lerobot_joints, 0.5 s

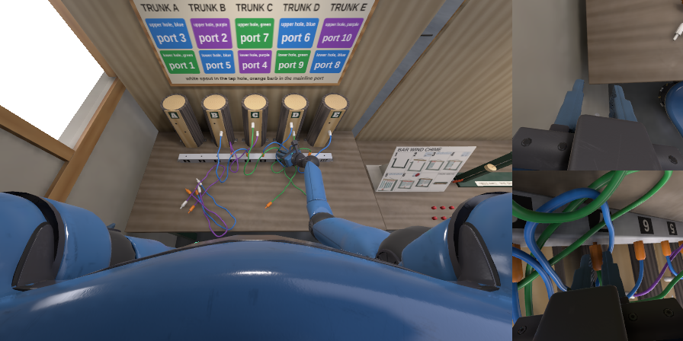R joints 5 13 66 52 -48 108, 636 -136 925, 63 53 -57, -65 76 0, 15. L joints 87 -5 131 31 -107 -90, 205 548 1099, 50 22 -84, -19 -91 -35, 36. Torso joints 831. Base. Head 0 62. Camera 91 0 1738, 47 0 -88, 0 -100 0
{"right_j1.pos": 5.3, "right_j2.pos": 12.6, "right_j3.pos": 66.1, "right_j4.pos": 52.5, "right_j5.pos": -47.6, "right_j6.pos": 108.3, "right_grip.pos": 16, "left_j1.pos": 86.9, "left_j2.pos": -5.1, "left_j3.pos": 130.7, "left_j4.pos": 30.6, "left_j5.pos": -106.8, "left_j6.pos": -89.8, "left_grip.pos": 39, "t1.pos": 831.4, "forward.pos": 0.0, "left.pos": 0.0, "turn_left.pos": 0.0, "pan.pos": 0.0, "tilt.pos": 62.0}

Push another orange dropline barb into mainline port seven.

{"right_j1.pos": 5.0, "right_j2.pos": 15.0, "right_j3.pos": 60.2, "right_j4.pos": 54.0, "right_j5.pos": -45.6, "right_j6.pos": 105.5, "right_grip.pos": 0, "left_j1.pos": 85.9, "left_j2.pos": -5.0, "left_j3.pos": 130.7, "left_j4.pos": 30.0, "left_j5.pos": -106.6, "left_j6.pos": -89.2, "left_grip.pos": 39, "t1.pos": 830.5, "forward.pos": -0.1, "left.pos": 0.0, "turn_left.pos": 0.0, "pan.pos": 0.0, "tilt.pos": 61.9}
